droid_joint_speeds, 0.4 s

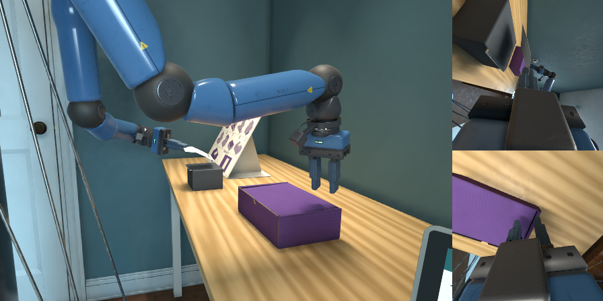R joints -3 22 78 5 -91 -28, 604 -163 125, 16 10 -98, 52 -85 0, 30. L joints 63 -2 82 76 -104 -14, 386 358 146, 72 -67 -18, 13 -12 98, 0. Torso joints 762. Base. Camera 181 -720 309, 32 93 -16, 95 -32 0

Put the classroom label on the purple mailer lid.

[0.00, 0.00, 0.01, 0.00, 0.00, 0.00, 0.68, -0.57, -0.27, 0.35, 0.12, 0.50, 0.25, 1.00, 0.000, 0.000, 0.000, 0.000]
